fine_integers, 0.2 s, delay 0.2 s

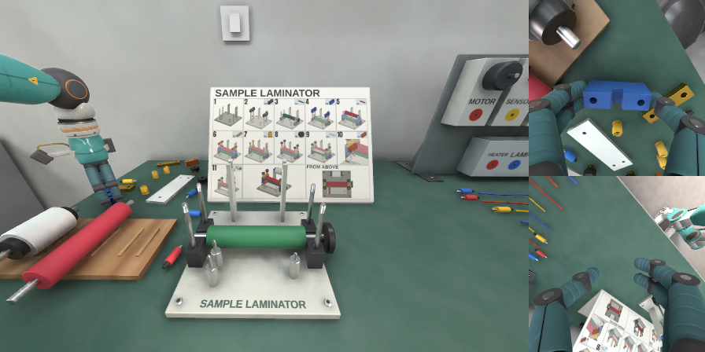R 383 -380 233, 2 1 -100, -71 70 0, 45, tips 0 -32 146, 12 30 146, -12 30 146. L 583 384 33, 0 0 -100, 72 69 0, 79, tips 0 50 146, 12 -47 146, -12 -47 147. Base. Head 0 26. Camera 200 0 267, 90 0 -44, 0 -100 0
38347,-38022,23269,-12005,28822,92,4453,0,-3176,14555,1152,2987,14646,-1152,2987,14645,58281,38442,3285,12256,28885,-22,7941,0,4951,14578,1152,-4693,14636,-1152,-4706,14650,0,0,0,-5,4509

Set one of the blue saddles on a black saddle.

38353,-38018,23252,-12006,28825,96,4543,0,-3207,14527,1151,3024,14652,-1152,3024,14652,58278,38431,3237,12258,28883,-17,5911,0,2003,14088,1151,-2280,14346,-1151,-2292,14359,3,-3,0,-19,4509
